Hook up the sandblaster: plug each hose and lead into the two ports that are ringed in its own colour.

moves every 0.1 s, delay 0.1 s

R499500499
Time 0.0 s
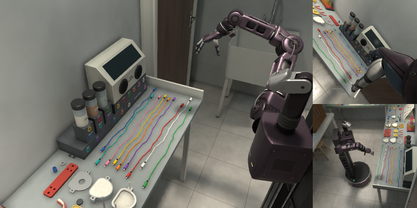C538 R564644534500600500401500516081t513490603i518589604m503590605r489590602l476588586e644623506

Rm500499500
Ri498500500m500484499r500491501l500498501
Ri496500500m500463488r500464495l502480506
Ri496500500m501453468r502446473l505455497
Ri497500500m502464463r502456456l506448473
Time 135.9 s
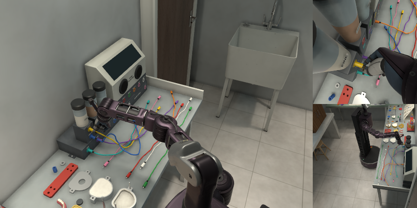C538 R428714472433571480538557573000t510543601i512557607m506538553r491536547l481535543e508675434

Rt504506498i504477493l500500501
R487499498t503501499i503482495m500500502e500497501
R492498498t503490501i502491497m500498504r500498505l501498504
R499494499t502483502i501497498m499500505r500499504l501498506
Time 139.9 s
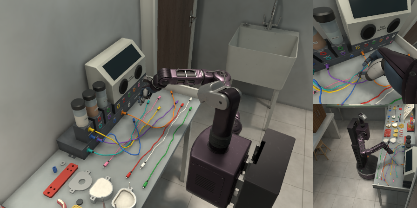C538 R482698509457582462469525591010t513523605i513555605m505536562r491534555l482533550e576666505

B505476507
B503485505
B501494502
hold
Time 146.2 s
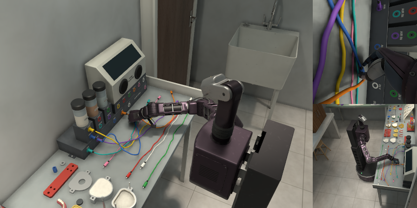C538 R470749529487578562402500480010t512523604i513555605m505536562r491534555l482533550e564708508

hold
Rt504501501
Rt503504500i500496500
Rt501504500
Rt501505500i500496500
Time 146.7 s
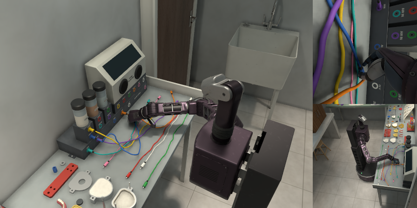C538 R470749529487578562402500480011t512522604i513555605m505536562r491534555l482533550e563708508

Ri500496500
R499503500t502504500i500496500
Rt503505500i501496500
Rt503506500i501495500
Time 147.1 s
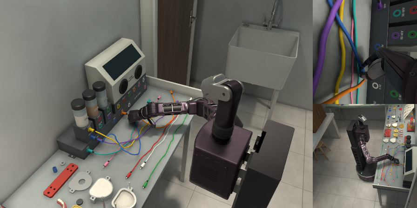C538 R470750529487578562402500480006t510525604i513549605m505537562r491534555l482533550e564708508

Rt503504499i500497499
Rt503510497i501491497m500500499r500500499l501500499
Rt504516496i502486495m500500497r500500497l501500498
Rt504517495i502485494
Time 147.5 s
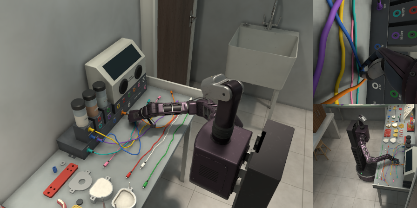C538 R470750529487578562402500480004t510525604i513548605m505537562r491534555l482533550e564708508

Rm500500497l501500498
Rm500500497r500500498l501500498
Rr500500498
Rm500500497r500500498l500500498
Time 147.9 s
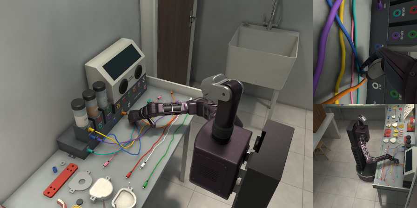C538 R470750529487578562402500480003t509526604i513547605m505537558r492534552l483533547e564708508

hold
R499498498m500500497r500500498l500500498
R498494496
R497493493500498500500
R496493490500496500500m500501498r500501498l500501498
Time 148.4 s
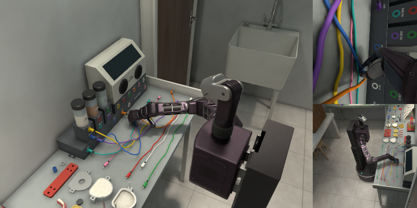C538 R469749529487578562402500480003t510526605i513547605m505537555r492534550l482533545e563708508

R496497487500496501500
R495501486500496501500
R497505490500497500500
R499506496
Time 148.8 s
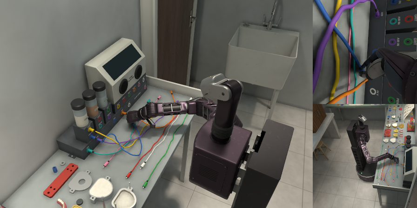C538 R467748524483578561403499474003t510526605i513547605m505538553r492534548l482534543e563708508

R500505499r500501499l500501500
hold
hold
Rt503512497i502490496r500501500
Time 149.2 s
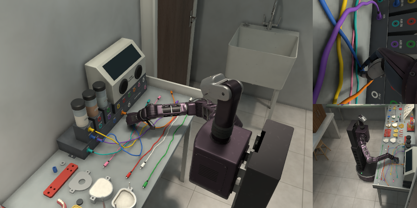C538 R467750523483578560404500473003t510526605i513547605m505538553r492535547l482535543e562709507

Rt501504499i501496499r499500500
Rt500499500i500501500r500499500
Rt500497500i499503500r500499500
Rt500495500i499505500
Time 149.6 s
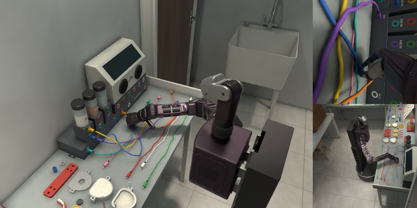C538 R467750523483578560404500473005t510525605i514548606m505538553r491535547l482535543e562709507

Rt502496500i499508500m500498503r500500503l500500502
Rt502499500m500499503r500499503l500498504
Rt503502500m500499506r500499506l500499503
Ri500501500l501498504
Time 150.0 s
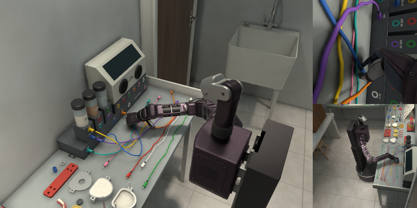C538 R467750523483578560404500473012t510521605i513555606m505536555r492534549l481535545e562709507

R500501499t502502500i500499500l501499503
Rm500500502r500500502
R500502499m500500502
Rr500500502l500500501
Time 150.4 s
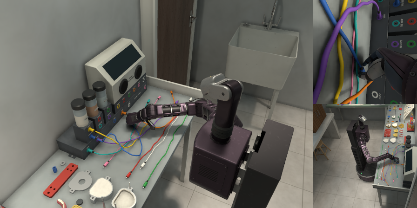C538 R467750523483578561404500473011t512523605i512556606m506536559r492534554l482533549e562709507

Rm500500502r500500501
Rt501501500
hold
Ri501498499m500501501
Rt501506500i501493500
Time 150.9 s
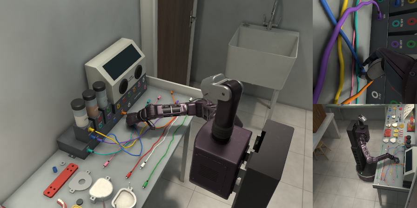C538 R467750523483578561404499473010t512523605i512556606m506536562r492534555l482533550e562709507

Ri501494500
Rt501506500
R501502499t500506500i501492500
Rt501501500
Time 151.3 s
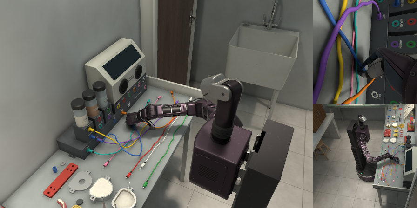C538 R467750523482578561404499473005t512528605i513553606m506537562r492534555l482533550e562709507

Rt501511496i502486495m500500499r500500499
Rt503522490i505477488m500500497r500500498l500500498
Rt504530485i506470483r500500497l501500498
Ri506471484m500500497
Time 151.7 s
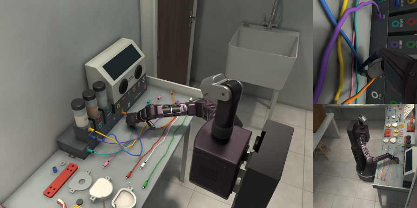C538 R467750523482578561404499473001t512530604i513550606m506537561r492534554l482533549e562709507

Ri506470484m500500497r500500498l501501498
Rt504527487r500500498
Rm500500497r500500498l500500498
hold
R501501499m500500498r500500498l500500498
R501498498m500500498r500500498
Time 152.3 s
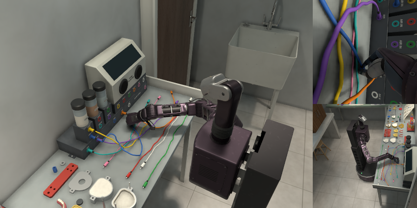C538 R467750523482578561404499473001t512530604i513550606m506537556r492533551l482533546e562709507

R501494496
R500488494500497500500t503524489i505473487m500500498r500501498l500501499
R500484492500493501500t502516494i503481492l500501499
R499484491500490502500t502512496i502484494m500501498
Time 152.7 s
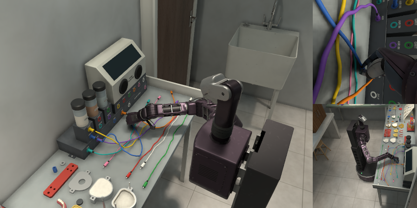C538 R467748522482578560404500472001t512530604i513550606m506537554r492534549l482534544e563708508

R498486492500487503500r500501499l500501499
R498489493499486503500t502513495
R498491494499486503500t502514495
R498493494499486503500
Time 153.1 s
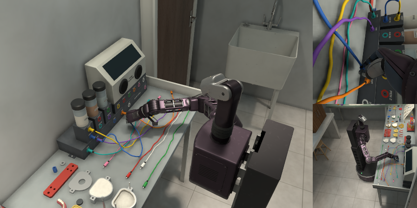C538 R466742519469577555411496455002t513529604i513550606m506538552r492535547l482535543e566703510

R497494495498486503500r499501499
R496495495498486503500
R496496496498486502500
R496497496498486502500
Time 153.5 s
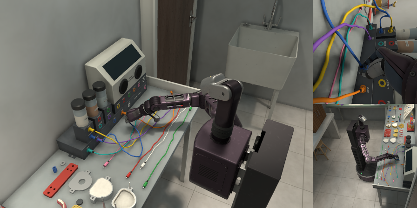C538 R464739517454576546422491437002t513529604i513550606m506538552r491536547l482535543e567698512

R496498496498486502500
R495500497498486502500e493503498
R494501497498486502500e490506497
R492502498498486502500
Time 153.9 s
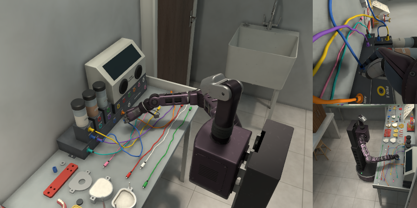C538 R462739516444576533437487423002t513529604i513550606m506538552r491536547l482535543e564697512

R491505499498486501500
R488507502498488501500
R487509505499491501500
R489506504
